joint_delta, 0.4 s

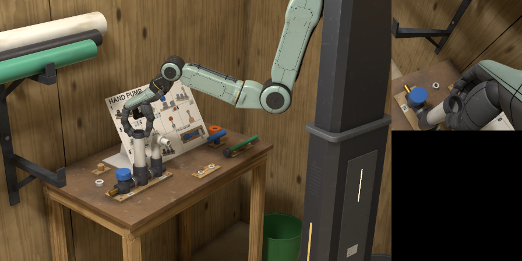R joints -43 6 102 -5 -72 7, 469 371 989, -1 0 -100, 81 59 0, 35, tips 19 28 149, 31 83 150, 8 82 150, -13 51 68. Torso joints 835. Base. Camera -1163 1301 1801, 75 -53 -40, -58 -81 0

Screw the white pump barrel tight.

R419526466294416850485t504528493i498487497m499488496r500500499
